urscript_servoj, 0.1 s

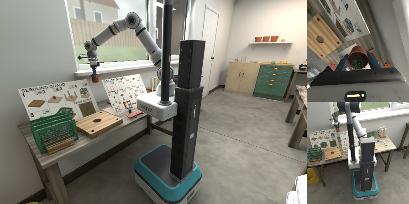R joints -38 29 92 0 60 -34, 507 345 1010, 1 0 -100, 95 -31 0, 57. Torso joints 483. Base. Camera -638 767 1209, 69 -64 -35, -68 -73 0
servoj([-0.6569, 0.4982, 1.5983, -0.0005, 1.0385, -0.5978])
rq_move(122)
set_torso([0.483])
set_base([0.000, 0.000, 0.0000])

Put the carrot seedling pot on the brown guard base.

servoj([-0.7742, 0.4799, 1.5936, 0.0030, 1.0613, -0.3931])
rq_move(141)
set_base([0.000, 0.000, 0.0001])
